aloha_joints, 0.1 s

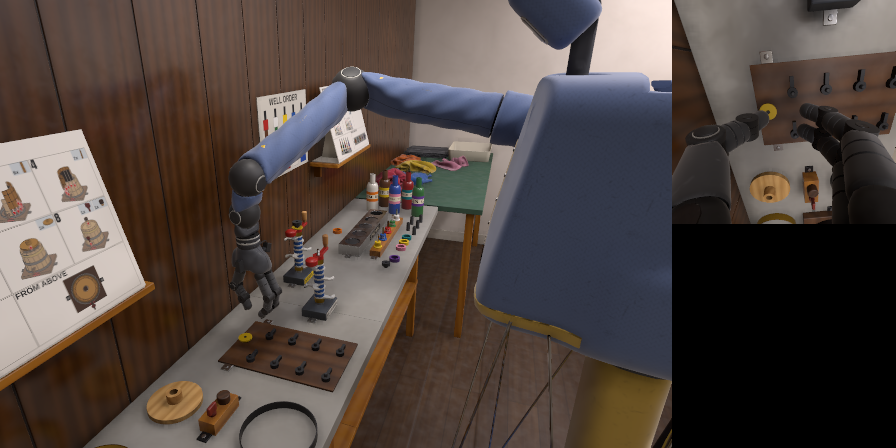R joints 102 -5 -116 86 -64 15 0, 710 226 116, -3 -1 -100, -100 -2 3, 39, tips 0 -31 177, 15 30 178, -15 30 178. Torso joints 749. Base. Camera 10 971 736, 48 -80 -36, -86 -51 -1
[1.775, -0.087, -2.032, 1.503, -1.117, 0.258, 0.003, 0.25, 0.000, -0.031, 0.177, 0.015, 0.030, 0.178, -0.015, 0.030, 0.178, 0.749, 0.000, 0.000, 0.000]

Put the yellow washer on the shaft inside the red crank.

[1.738, -0.141, -2.065, 1.385, -1.098, 0.260, -0.035, 0.26, 0.000, -0.032, 0.177, 0.015, 0.030, 0.178, -0.015, 0.030, 0.178, 0.747, 0.000, 0.000, 0.000]
